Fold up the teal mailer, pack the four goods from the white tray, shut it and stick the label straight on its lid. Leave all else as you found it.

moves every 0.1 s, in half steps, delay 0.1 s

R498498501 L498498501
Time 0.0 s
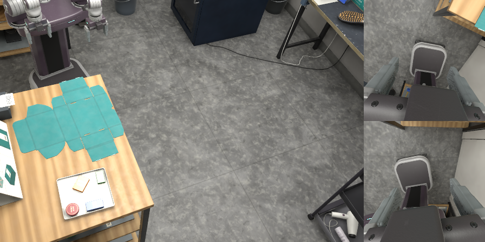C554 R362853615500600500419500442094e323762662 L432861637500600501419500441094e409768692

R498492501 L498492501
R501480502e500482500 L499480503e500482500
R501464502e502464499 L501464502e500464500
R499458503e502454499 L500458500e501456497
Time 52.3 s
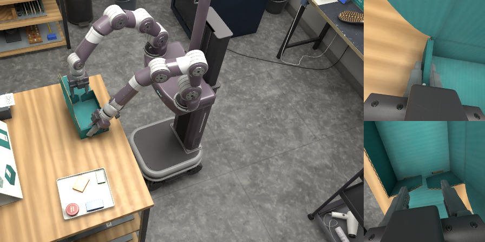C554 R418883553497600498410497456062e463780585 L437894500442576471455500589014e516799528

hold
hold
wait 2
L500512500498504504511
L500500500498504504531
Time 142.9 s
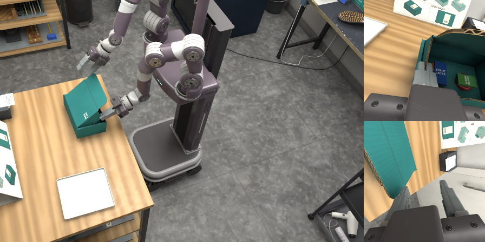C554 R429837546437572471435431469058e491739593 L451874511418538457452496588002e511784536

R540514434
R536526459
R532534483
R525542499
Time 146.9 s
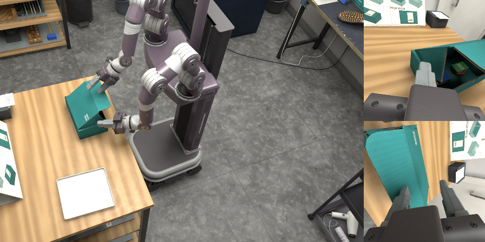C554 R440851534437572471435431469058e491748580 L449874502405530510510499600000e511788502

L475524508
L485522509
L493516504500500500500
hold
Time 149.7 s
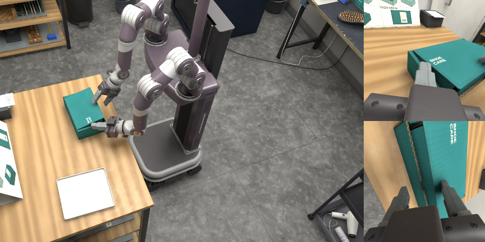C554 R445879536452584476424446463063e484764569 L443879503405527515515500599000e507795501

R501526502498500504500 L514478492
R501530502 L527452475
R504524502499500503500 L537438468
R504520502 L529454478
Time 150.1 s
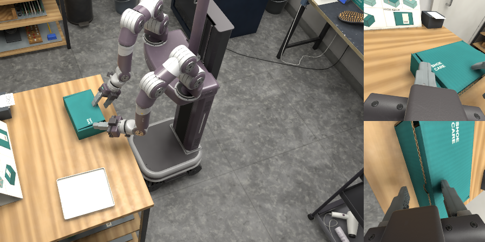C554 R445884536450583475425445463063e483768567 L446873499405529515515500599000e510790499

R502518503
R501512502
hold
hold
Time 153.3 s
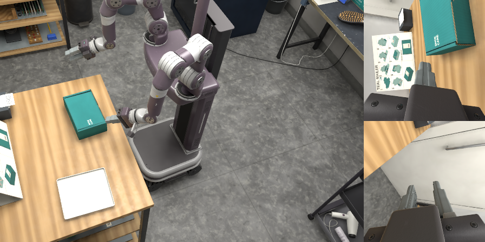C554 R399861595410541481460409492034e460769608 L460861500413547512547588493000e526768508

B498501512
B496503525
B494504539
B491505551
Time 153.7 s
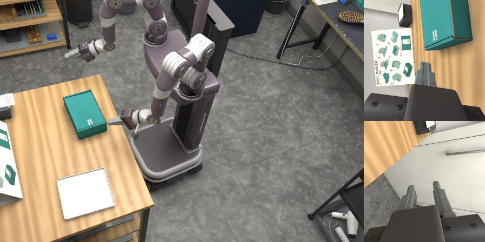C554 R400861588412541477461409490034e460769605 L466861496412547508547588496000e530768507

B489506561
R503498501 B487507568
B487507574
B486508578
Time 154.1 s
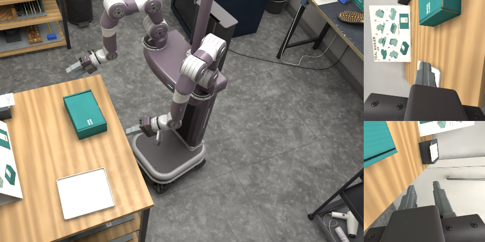C554 R407861562417541462463409483034e463769591 L489861483412547492547588504000e548768506

B486508579
B486508577
B487507573
B488506567
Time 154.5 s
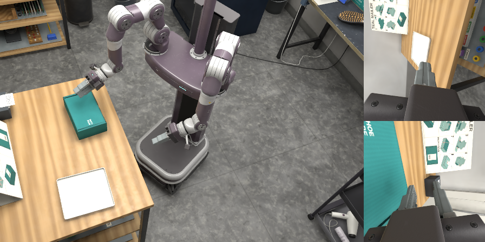C554 R424861528429541442469409474034e473769568 L523861472417547471544588516000e578768510

B490505558
B492505547
B494504535
B496502522
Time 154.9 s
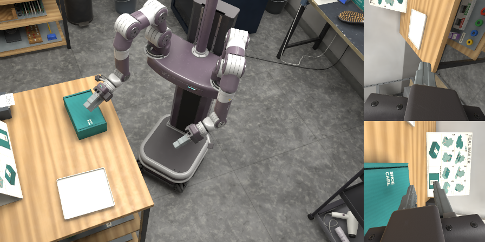C554 R438861511438541432473409470034e480769557 L543861470422547459542588522000e592768516

hold
hold
hold
hold
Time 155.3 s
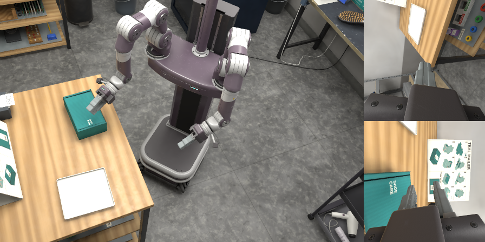C554 R439861509439541432473409470034e481769557 L545861470423547458541588523000e594768516

hold
R498498508500502500500
R469498538498510501500
R438498568498518504500
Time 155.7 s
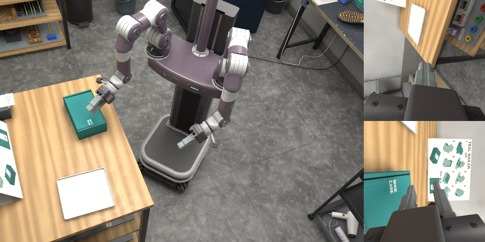C554 R438861511439541432473409470034e480769557 L545861470423547458541588523000e593768516

R422498587496522505500
R421498590496524505500
R421496590497524507500
R421496590497524507500
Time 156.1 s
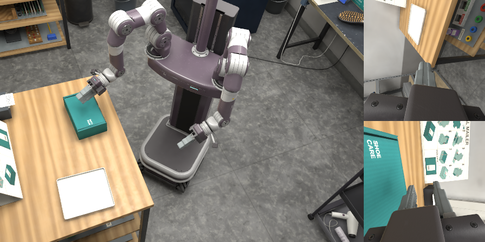C554 R422861528428537442471407477034e472770565 L545861470423547458541588523000e593768516

R421496590498526504500
R423496589498526504500
R421498583497524507500
R419500575497522507500
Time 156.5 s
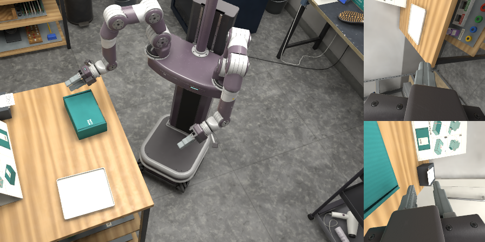C554 R404861548417533455471405484034e463773578 L545861470423547458541588523000e593768516

R414508552498518504500
R409514523498514504500
R402522492499508505500
R398526471499504505500
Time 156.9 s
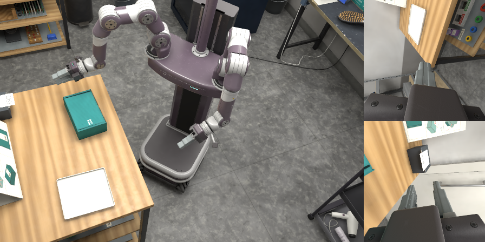C554 R387863555412530463473404489034e457778581 L545861471423547458541588523000e593768516

R398528459498502504500
R399528456498500504500
R398528454499500505500
R406526456499500505500
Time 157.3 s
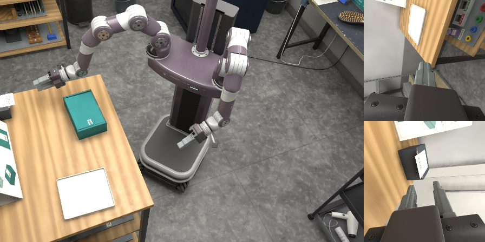C554 R365870547411526463476403490034e449791578 L545861470423547458541588523000e593768516

R441516472
hold
hold
hold
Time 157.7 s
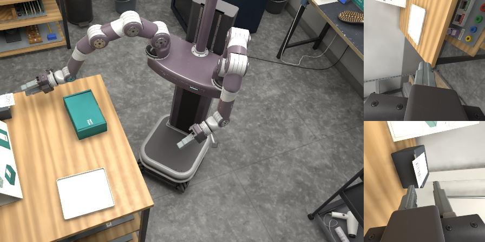C554 R354873542410524463478403490034e445802575 L545861470423547458541588523000e593768516

hold
hold
R501498497
R502498496
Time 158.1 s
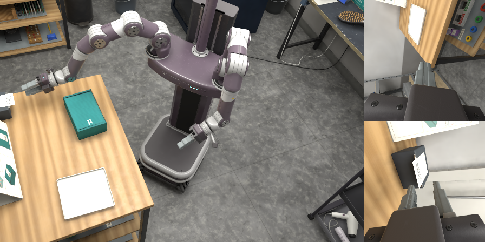C554 R354873542410524463478403490034e445802575 L545861470423547458541588523000e593768516

hold
hold
hold
R477518488497500507500
R453538477495500510500
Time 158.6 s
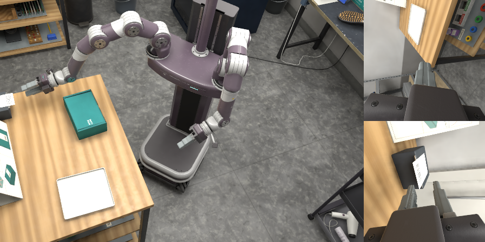C554 R355873542410524463478403490034e445802575 L545861470423547458541588523000e593768516

R448542476496500509500
R454528479497500507500
R462512483
R468502486
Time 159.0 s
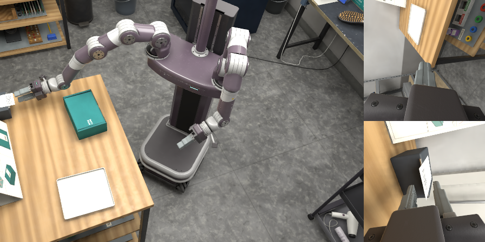C554 R344881537409518462483402493034e443820573 L545861470423547458541588523000e593768516

R481496493
hold
hold
R503496501500500500483
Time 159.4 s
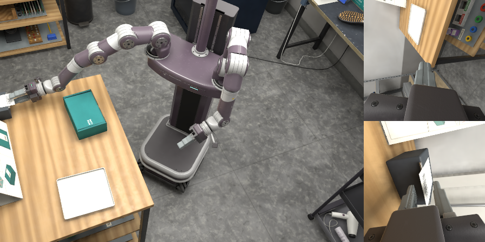C554 R340882535409518462484402493034e442826573 L545861470423547458541588523000e593768516

hold
hold
hold
R501498502501500502483
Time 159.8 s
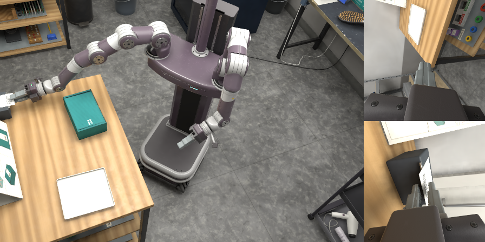C554 R340882535409518462484402493017e442825573 L545861471423547458541588523000e593768516

hold
R504500502
R512490504501500497500
R522474510
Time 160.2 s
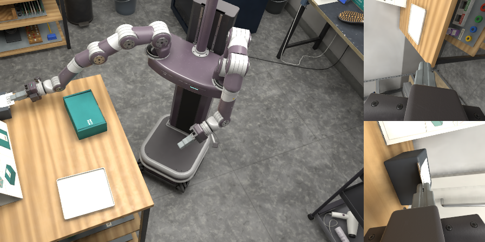C554 R340881535409516462485401493000e442826573 L545861470423547458541588523000e593768516

R538456517502500496500
R547448520501500495500
R559450525503500493500
R570456530505500492500
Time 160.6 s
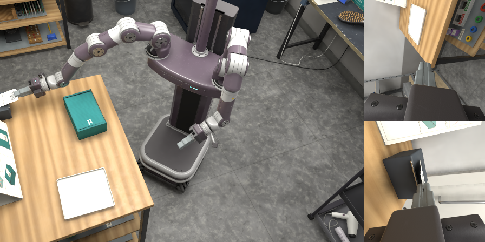C554 R346874538409519462482402492000e443811573 L545861471423547458541588523000e594768516

R582460535504500491500
R587464536504500491500
R559476525
R522488510501500497500
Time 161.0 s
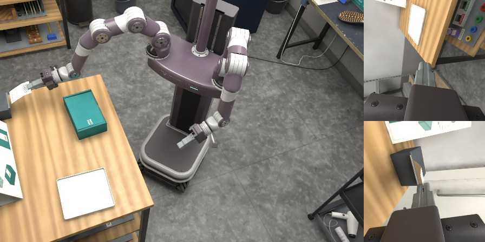C554 R364866545411527463475404489000e450789577 L545861471423547458541588523000e593768516

hold
hold
R503498501
hold
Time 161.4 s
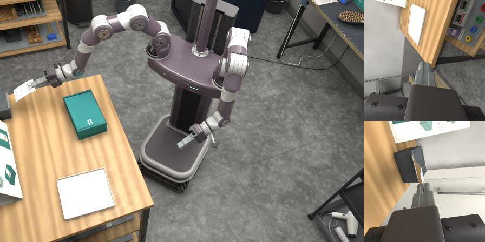C554 R365866545411528463475404489000e450789577 L545861470423547458541588523000e593768516

R527494498 L478500513500504500500
R568492492500498500500 L430502535500512500500
R599490487 L397502553500518500500
R612488484500496500500 L385504560500522500500
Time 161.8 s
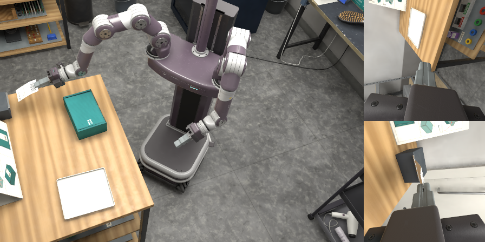C554 R374865544412528462474404489000e454784575 L536861475421548462543588521000e586768518

R613488485 L385504560500522500500
R613488485499496503500 L385504560500522500500
R612492484499494503500 L385502560500522500500
R612496484 L386502562502522499500
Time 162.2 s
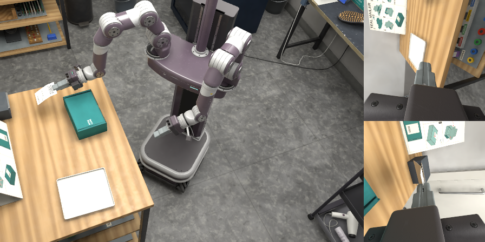C554 R394863541412528461475404489000e461780571 L514862485417548472546588515000e576770521

R610498485500496500500 L386502562500522500500
R611502487500496500500 L386502562500522500500
R613506485500496500500 L385502560500522500500
R612508484499496503500 L385500560500520500500
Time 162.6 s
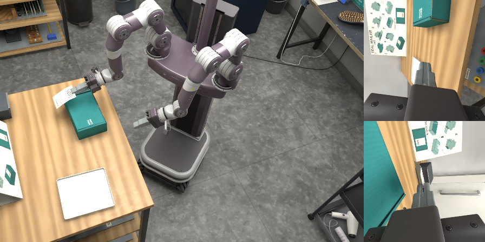C554 R419863537414528458475404488000e474778562 L487864499414549487549587507000e560774526

R586504488499496503500 L386502559500520500500
R546502495 L390504557502520499500
L395512550502518499500
L402522538500514500500
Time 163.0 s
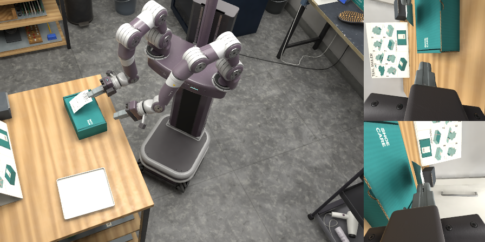C554 R434864535414527457476404487000e480780556 L466865510413550498550587501000e550779529

L413536522498510501500
L424544509
L445538503
L475520501500500500500
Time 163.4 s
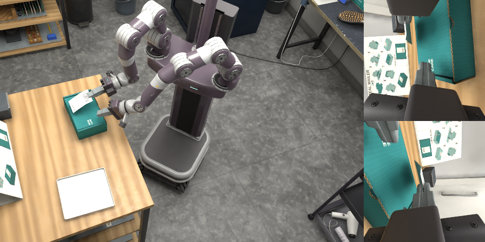C554 R433864535414527457476404487000e480780556 L445874515414550505550587497000e537793530

hold
hold
hold
L502498499
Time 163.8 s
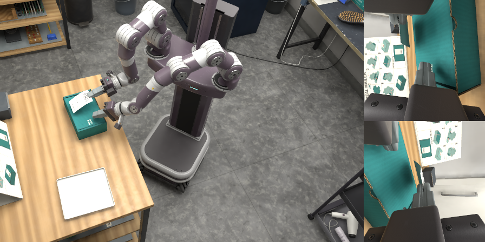C554 R434864535414527456476404487000e480780556 L443875515414550505550587497000e537794529

L500500500
R505502501 L497510502
R508510502500498500500 L494520506500498500500
R505524501503498493500 L496524505
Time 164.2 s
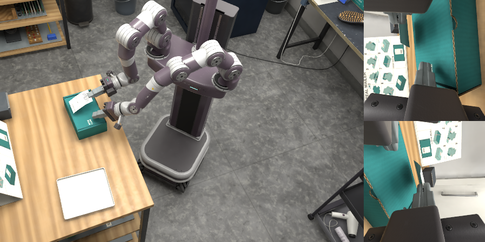C554 R434865535414527456476404487000e480780556 L442876515414550505550587498000e536795529

R504536502509500483500 L498520504
R505540501515500470500 L501518502
R508540502520500460500 L503518501
R508536505525500452500
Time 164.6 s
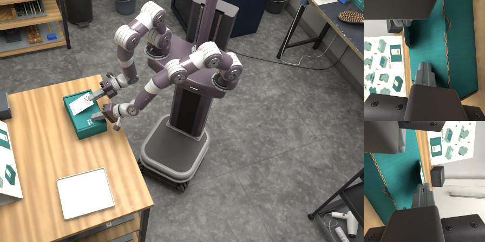C554 R434872535418539458465408482000e479780556 L441881516413550504550587498000e535800530

R507530503528500450500
R504516502519500465500
R503504501508500486516
R504500502
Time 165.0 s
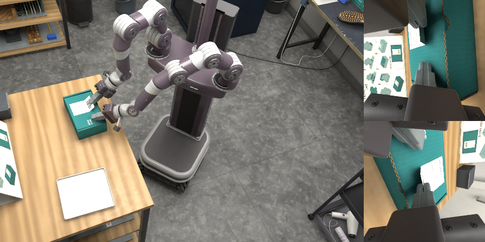C554 R435878536435568467440427469000e477769559 L441881516413549504549587498000e535801530

R503494501
R509492504
R516494507
R521496511
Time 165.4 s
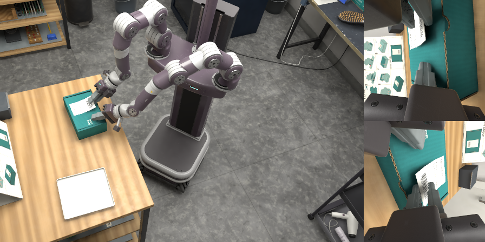C554 R436877536436569467439428468016e478768559 L441881516413549504549587498000e535801530

R523494512
R527492514
R527494514
R518496510
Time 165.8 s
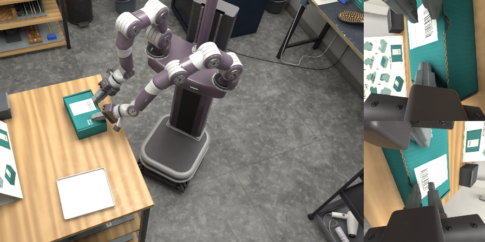C554 R441876539436569467439428468016e481767560 L441881516413549504549587498000e535801530

hold
hold
hold
R483498491501500497484
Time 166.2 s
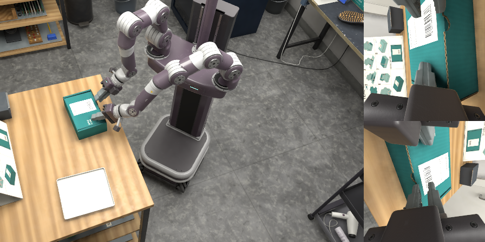C554 R443876540436569467439428468016e481766560 L441881516413549504549587498000e535801530

R465498484
R462504483501500497500
R470512485
R484526493
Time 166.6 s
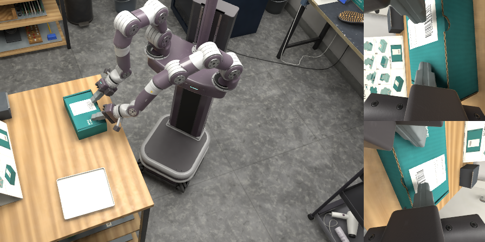C554 R436877537437570467437429468000e478766560 L441881516413549504549587498000e535801530

R496532498
R502524499
hold
hold
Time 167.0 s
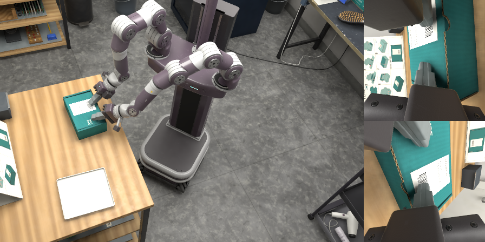C554 R435881537436570467438428468000e475771559 L441881516413549504549587498000e535801530

R504490500
R502476499
R482474490
R468490482 L505510501
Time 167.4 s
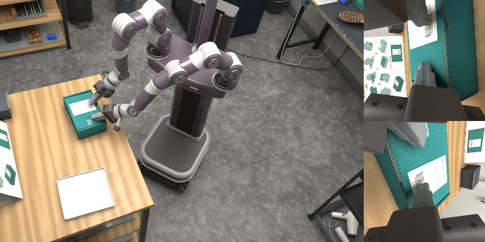C554 R434878536437570467437429468000e476769559 L441881516413549504549587498000e535801530

R474510483
R491526494
R503520501
R504504502
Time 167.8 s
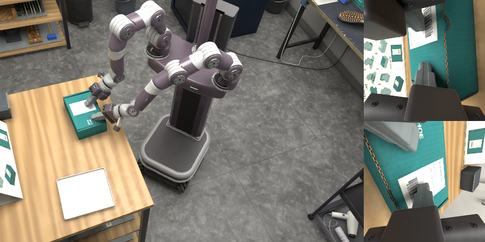C554 R430881534437570467438429468000e474771559 L441881516413549504549587498000e535801530

R504490502
R500478500
R482476490
R468490482
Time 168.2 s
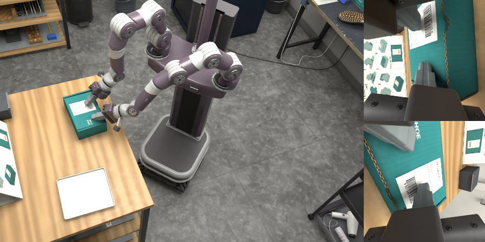C554 R428878533437570467437429468000e474768560 L441881516413549504549587498000e535801530

R475510485
R492524495
R503520501
R503504501
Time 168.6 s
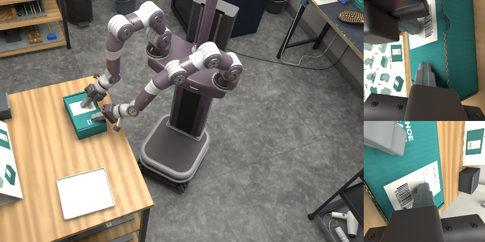C554 R425881531437570467438429468000e472771559 L441881516413549504549587498000e535801530

R503490501
R500478500
R482478490
R468490482
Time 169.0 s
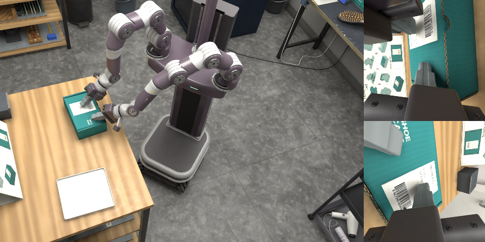C554 R424878531437570467438429468000e472770559 L441881516413549504549587498000e535801530

R475512485
R491524494
R503520501
R504504502
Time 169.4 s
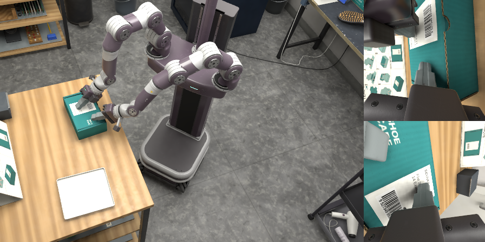C554 R420880529437570467438429468000e470772559 L441881516413549504549587498000e535801530

R504492502
R500480500
R482478490
R468490482
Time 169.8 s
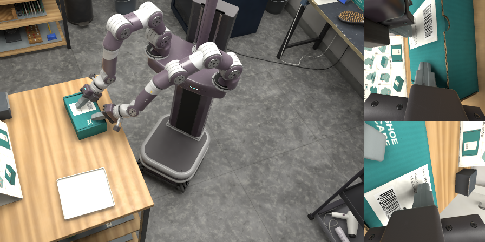C554 R418878528437570467437429468000e470770559 L441881516413549504549587498000e535801530

R475510485
R492524495
R503518501
R503504501
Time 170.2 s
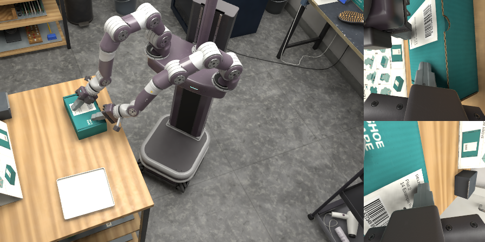C554 R415880526437570467438429468000e468773558 L441881516413549504549587498000e535801530

R503492501
R504482502
R503480501
hold
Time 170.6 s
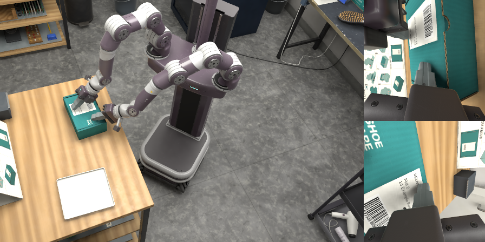C554 R415878526437570467437429468000e469771559 L441881516413549504549587498000e535801530

hold
hold
R524462513 L513488502
R548430529500500500519 L522464501501500497519
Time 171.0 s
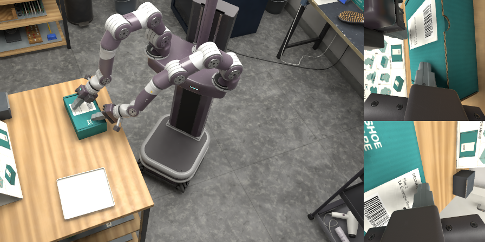C554 R415877526437571467437429468000e469771559 L441881516413549504549587498000e535801530

R568424543 L537442499
R580440552502500499537 L554438500500500500530
R587456559 L567440499
R589466565501500497520 L578442497500500500520
